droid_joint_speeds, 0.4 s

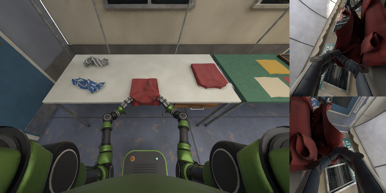R joints 13 -8 92 78 -54 -100, 552 -123 847, 57 70 43, -44 -18 88, 0, tips 0 -6 145, 12 -2 145, -12 7 147. L joints 11 -10 94 78 -52 -100, 543 115 847, 58 -69 43, 44 -17 -88, 0, tips 0 6 145, 12 -1 145, -12 -6 147. Torso joints 523. Base. Head 0 55. Camera 104 0 1518, 57 0 -82, 0 -100 0

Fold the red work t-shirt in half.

[0.01, -0.02, -0.10, 0.11, 0.01, -0.18, 1.00, 0.000, 0.000, 0.000, 0.000, 0.000, 0.000, 0.000, 0.000, 0.000, 0.01, -0.02, -0.10, 0.12, 0.01, -0.18, 1.00, 0.000, 0.000, 0.000, 0.000, 0.000, 0.000, 0.000, 0.000, 0.000, 0.000, 0.000, 0.000, 0.000, 0.00, 0.00]
